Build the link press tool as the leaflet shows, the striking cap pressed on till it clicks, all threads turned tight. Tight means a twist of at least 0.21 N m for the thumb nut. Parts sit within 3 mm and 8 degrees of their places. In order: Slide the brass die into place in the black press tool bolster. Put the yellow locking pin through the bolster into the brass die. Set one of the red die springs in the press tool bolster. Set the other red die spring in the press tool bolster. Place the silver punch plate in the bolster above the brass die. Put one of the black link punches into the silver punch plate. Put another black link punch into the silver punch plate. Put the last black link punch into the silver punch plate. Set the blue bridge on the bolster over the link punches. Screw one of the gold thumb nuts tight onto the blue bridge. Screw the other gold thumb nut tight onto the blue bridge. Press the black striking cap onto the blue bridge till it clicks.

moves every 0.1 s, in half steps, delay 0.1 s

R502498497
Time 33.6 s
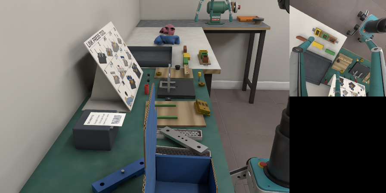C525 R586555597500600500485500401175t500404700i583548700m417548700e667492631

hold
R502500497
R505504496497500500500
R508508496494500501500
R512514494493500500500
R514520491492500501500e511556516
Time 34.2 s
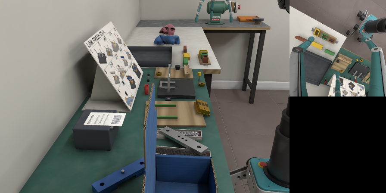C525 R587557597500600497485497401175t500404700i583548700m417548700e668496632

R516526485489498502500e512568517
R514530478487496500500e506578519
R512534471484492501500e498588519
R507536460484490501500e487596518
R503536450484486501500e475600516
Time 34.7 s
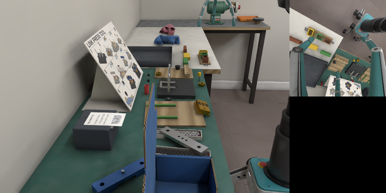C525 R590563593499599489488489401175t500404700i583548700m417548700e669512636

R497536438484482501500e459598515
R491534428486476499500e447592511
R489530422487472500500e438584503
R485522414490468503500e422572497
R484516411495466504500e418558493
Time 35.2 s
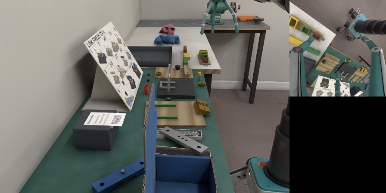C525 R589571579501598478503478402175t500404700i583548700m417548700e656533638

R484510408498464503500e408546489
R485506409502462504500e402532484
R487502410504460505500e398522479
R491496416508460506500e401508476
R493492422511462508500e403496470
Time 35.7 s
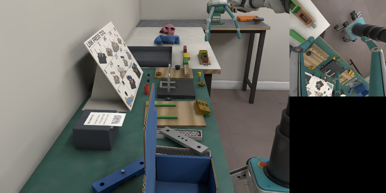C525 R585573559505598480533479408175t500404700i583548700m417548700e633541634

R494490431514464508500e408484469
R497490440516466509500e419482472
R498490449517470508500e426474472
R499490457517472508500e436470472
R501490466515476506500e448470473
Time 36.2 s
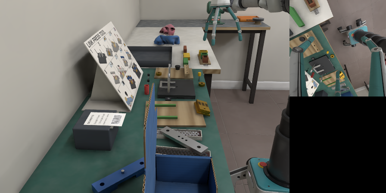C525 R584572548503600491554491416175t500404700i583548700m417548700e613537627

R500490473514482505500e462474481
R500492480509486504500e475480486
R501494486508490503500e485488494
Re496496499
hold
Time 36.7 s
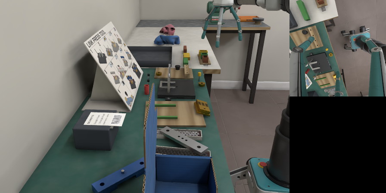C525 R584571544500600500564500423175t500404700i583548700m417548700e605532622

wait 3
R504496495
hold
R502496494
R502496494
hold
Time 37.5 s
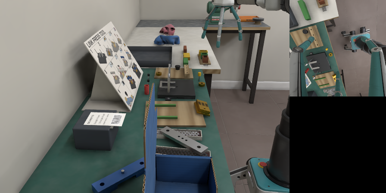C525 R584571544500600500564500423175t500404700i583548700m417548700e604532622

hold
hold
B502503500
B508511500
B517523500
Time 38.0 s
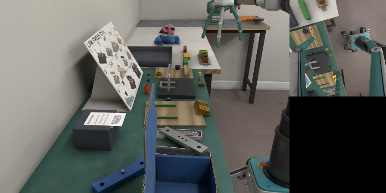C525 R583570543500600500564500423175t500404700i583548700m417548700e602532620

B526535500
B532543500
B533545500
B531542500
B527534500
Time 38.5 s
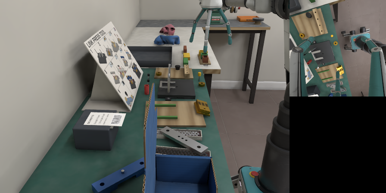C525 R563570522500600501564500423175t500404700i583548700m417548700e582532600

B519523500
B509510500
hold
hold
hold
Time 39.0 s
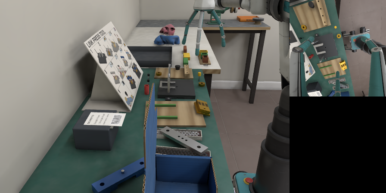C525 R557570519500600500564500423175t500404700i583548700m417548700e579532597

hold
hold
hold
hold
hold
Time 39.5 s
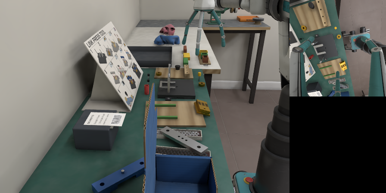C525 R557570517500600500564500423175t500404700i583548700m417548700e578532596

hold
R501488498t500501500i499500500m501500500
R502480497t500507500i494497500m506497500e508480506
R502474491502498501500t500512500i490494500m510494500e502472504
R502478484500494503500t500511500i490494500m510494500e502466501
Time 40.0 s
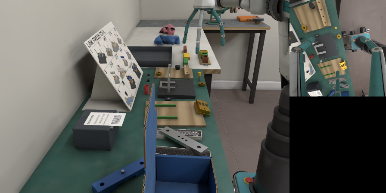C525 R557568517500600500565500424159t500414700i574543700m426543700e577530596

R502490474499490504500t500511500i491494500m509494500e498470499
R502504467501486506500t500511500i491494500m509494500e496472499
R504518458501482508500t500511500i491495500m509495500e490472493
R501526451501478508500t500511500i490495500m510495500e484470485
R502532444502476511500t500511500i490495500m510495500e477470480
